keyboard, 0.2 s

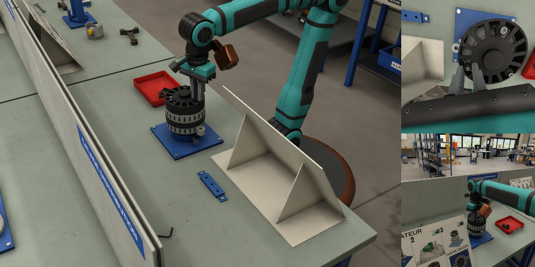R -13 707 1114, 1 100 0, -78 1 63, 17. Base. Camera 894, 0 61 79, 100 1 0

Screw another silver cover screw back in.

> a1 r12 w2 q19
